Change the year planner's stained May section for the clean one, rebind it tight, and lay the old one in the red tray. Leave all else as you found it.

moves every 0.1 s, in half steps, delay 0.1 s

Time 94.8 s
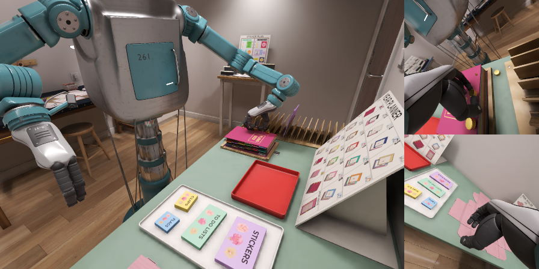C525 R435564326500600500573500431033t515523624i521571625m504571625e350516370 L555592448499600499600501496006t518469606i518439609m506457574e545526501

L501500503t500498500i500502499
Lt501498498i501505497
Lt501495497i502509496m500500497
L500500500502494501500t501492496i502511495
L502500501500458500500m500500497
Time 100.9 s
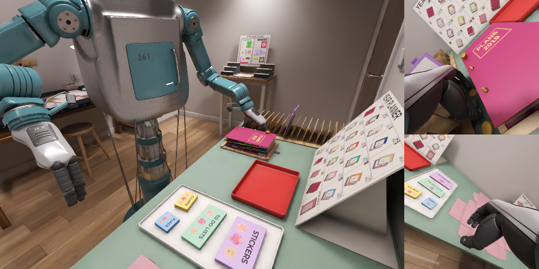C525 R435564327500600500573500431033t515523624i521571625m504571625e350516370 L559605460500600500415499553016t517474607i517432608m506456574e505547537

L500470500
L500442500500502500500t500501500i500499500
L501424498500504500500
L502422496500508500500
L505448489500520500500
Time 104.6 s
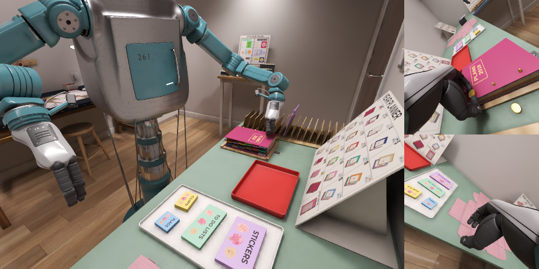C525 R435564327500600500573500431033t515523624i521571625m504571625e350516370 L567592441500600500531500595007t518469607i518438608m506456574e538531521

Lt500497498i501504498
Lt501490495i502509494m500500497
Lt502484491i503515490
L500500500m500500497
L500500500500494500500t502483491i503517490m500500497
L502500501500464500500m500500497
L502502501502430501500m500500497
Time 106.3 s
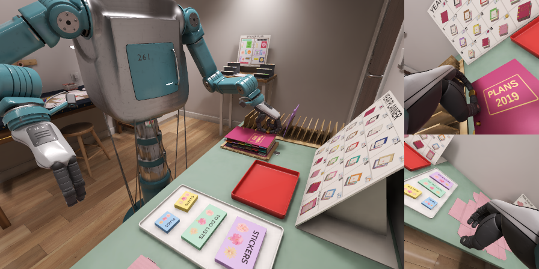C525 R435564327500600500573500431033t515523624i521571625m504571625e350516370 L567592442500600499401500514005t517468606i519440608m507455563e511553512

L498502499502448501500t501495498i501505498
L498502499502492501500t500501500i499500500
L501502498502546501500t500502500i498499500e524486549
L503502499502590501500t500502500i499498500
L503500499499610502500t500503500i500497500
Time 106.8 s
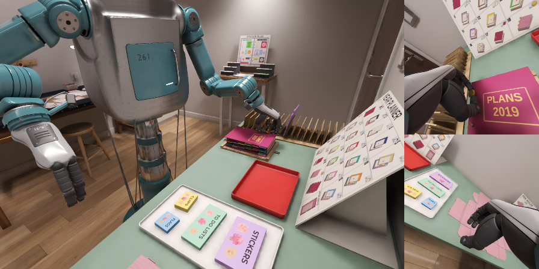C525 R435564326500600500573500431033t515523624i521571625m504571625e350516370 L567592442500600500401500514007t517469607i519439608m507455563e510554509

L501500498499614502500t499506501i499493499m500501502
L499500497499616502500t499507500m500501506
L499500497499614502500t500503500m500502507
L502498501499606502500t500500499i499498500m500501507
L504498502499598502500m500500505
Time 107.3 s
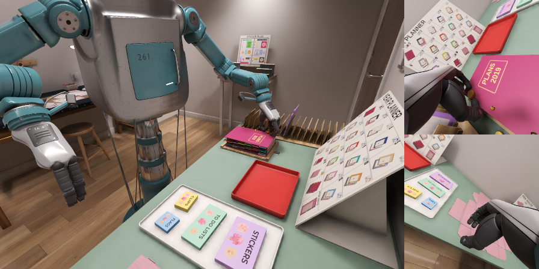C525 R435564327500600500573500431033t515523624i521571625m504571625e350516370 L567593442500600502470499595016t517476607i518432607m507457570e532534529

L504500500499596502500m500499504
L502500496498598504500
L500498496496602503500t501496500i500504500
L497498496497608501500t501495500i500505500
L497498496500612500500
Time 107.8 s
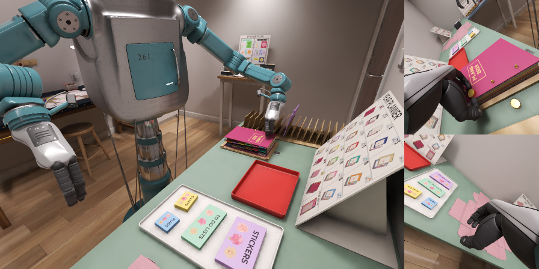C525 R435564327500600500573500431033t515523624i521571625m504571625e350516370 L567593441500600500557500582012t517472606i517434607m507456574e542529514

L497498496502614501500i500505500
L496498498502614501500t500498500i501505500
L496498498502614501500t500498500i501505500
L498498499503598499500t499500500i500502500
L500496500503554499500t500497498i500504498m500500499
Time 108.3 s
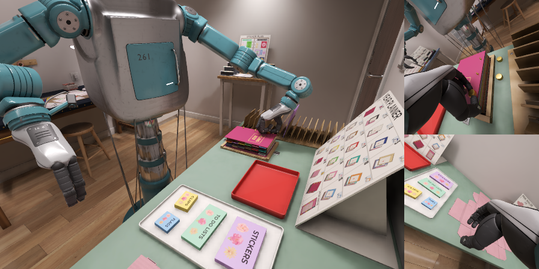C525 R435564326500600500573500431033t515523624i521571625m504571625e350516370 L566592441499600499600501497007t518470607i518439608m507456574e544521482

L501498503503500499500t501490495i502510494m500500497
L503500504503442499500t502487493i503512492
L504500502501404498500t501492496i502508495m500500497e508530610
L503500504500388500500t502488495i502512494m500500497
L502500505500384500500t502487494i501514493m500500497
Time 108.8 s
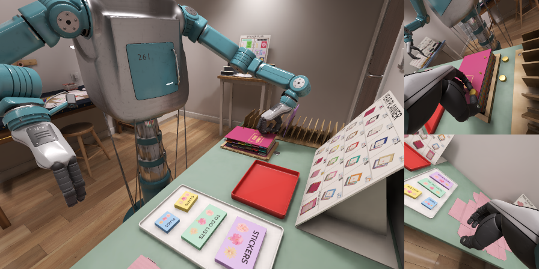C525 R435564326500600500573500431033t515523624i521571625m504571625e350516370 L567592440500600500589500546004t517467606i520440607m507456570e545526498

L500500504502382501500t502485493i501515492m500500497
L500502504500384500500t503484491i501517490m500500497
L497502505500388500500m500500497
L496502505497390501500m500500497e458520580
L496502500497390501500m500500497e431554549
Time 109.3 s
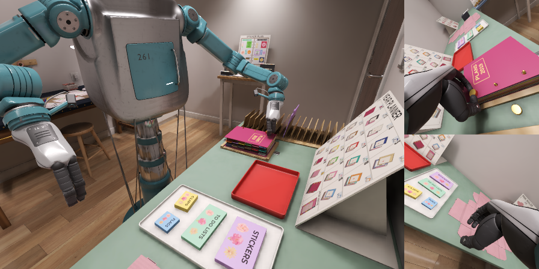C525 R435564327500600500573500431033t515523624i521571625m504571625e350516370 L568592442500600501506499600004t518467606i518441608m507456565e537531526

L494502499497390501500e414574519
L494502499500388500500m500499499
L496502500500384500500
L496502500498382499500
L495502497499382497500
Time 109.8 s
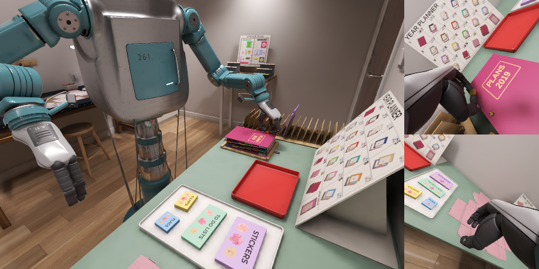C525 R435564327500600500573500431033t515523624i521571625m504571625e350516370 L567592443499600500418499557004t518467606i518441608m507455563e515549522

L495502496501384498500
L495500496500396500500t502488494i503512494e453526394
L498500495500438500500t501496498i501504498
L501500494500490500500t500501500i499500500
L501502494500550500500t501502500i499499500e525490551
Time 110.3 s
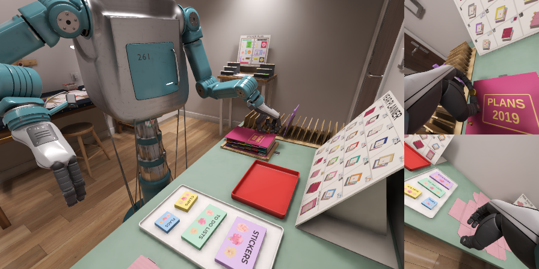C525 R435564327500600500573500431033t515523624i521571625m504571625e350516370 L566592443499600500400499493005t517467606i520440608m507455563e505556503

L503502495498592499500t501503500i499498499
L504500497498610499500t501503500i499498499
L503498499498614499500t500506500i498493499m500501502
L501498498499614502500t499507501m500501506
L499498497499612502500t499503500m500502507
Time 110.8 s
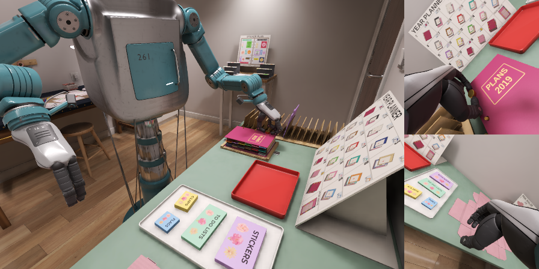C525 R435564327500600500573500431033t515523624i521571625m504571625e350516370 L567593442500600501437499578015t517475607i517433607m507456566e522544526

L503498499497606501500m500500506
L503498499497602501500m499500505
L503498499499600502500
L501498498498602504500t500499500m500500502
L500498496498606504500
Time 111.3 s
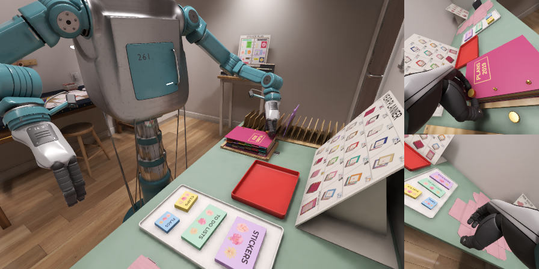C525 R435564327500600500573500431033t515523624i521571625m504571625e350516370 L567593442500600501526499596016t517475607i517431607m506457573e538531522

L498498495497610501500m500500501
L497498496499614502500t501495500i501505501
L496498498502614501500
L496498498502614501500i501505500
L496498498502614501500t500498500i500506500
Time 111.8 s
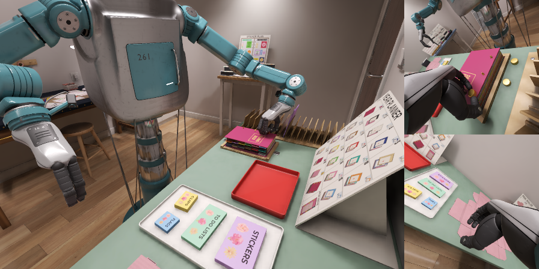C525 R435564326500600500573500431033t515523624i521571625m504571625e350516370 L566593441500600499596501528009t518471607i518436608m506457574e544525492

L498496499503586499500i500505500
L500496500503540499500t500498500i501505500
Lt500497499i500500499
Lt500498498i501505497
Lt501492495i502511493m500500498
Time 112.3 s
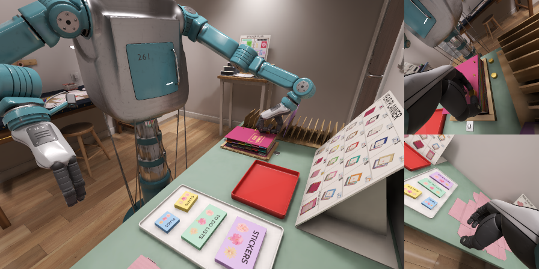C525 R435564327500600500573500431033t515523624i521571625m504571625e350516370 L566592441499600500599501490006t517468606i518439608m506457574e544521479

L500500500501472498500t501492496i502511494m500500497
L502500501501426498500t501495498i501507497m500500497
L504500502500396500500t501497499i501506498m500500497
L503500504499386502500t500496498i501506497m500500497e492536629
L503500504497384501500t500495497i501507496m500500497
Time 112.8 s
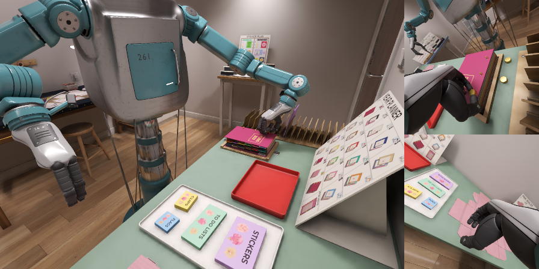C525 R435564327500600500573500431033t515523624i521571625m504571625e350516370 L567592441500600501585499552004t518468606i518440608m506457569e544528500

L501500503498384499500i501508496m500500497
L501500503500388500500t501494497i502509496m500500497
L501500503499392502500t501493496i502510495m500500497
L499500502497396501500m500500497e461514573
L498500504498400499500m500499498
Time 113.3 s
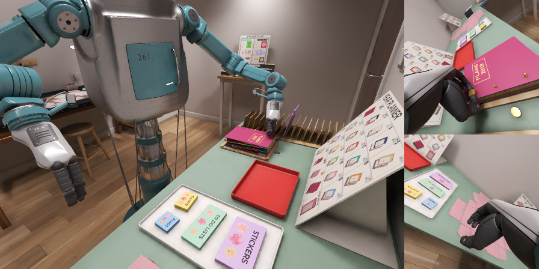C525 R435564326500600500573500431033t515523624i521571625m504571625e350516370 L567592442500600502502498600004t518467606i518440608m506457565e536532526

L497500501498402499500
L496500500498398499500e436556501
L496500498498390499500m500499499
L497500501498384499500
L498500499501382498500
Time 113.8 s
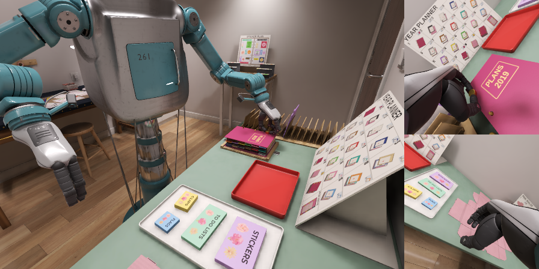C525 R435564327500600500573500431033t515523624i521571625m504571625e350516370 L567592442499600500420499559005t518467606i518440608m506455563e519546524

L498500499501382498500
L498500499501392498500t500495498i501507497
L498498499501434498500t500498499i500503499
L501500498501486498500t500501500i500499500
L503500499500544500500i500499500e523490546
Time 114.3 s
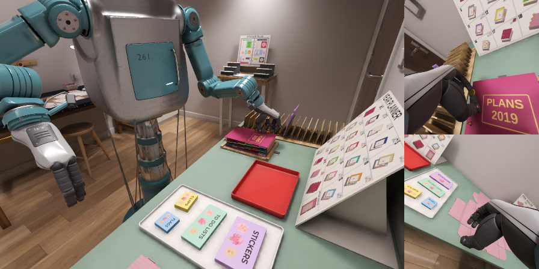C525 R435564326500600500573500431033t515523624i521571625m504571625e350516370 L566592442500600500400500493005t517468606i518440608m506455563e507555505

L503500499502588501500t500502499i500498499
L503502499502610501500t500503499i500498499
L501500498500616500500t499506500i499494500m500501502
L499500497499616502500t499507501i499494500m500501506
L499500497499614502500t500503501m500502507
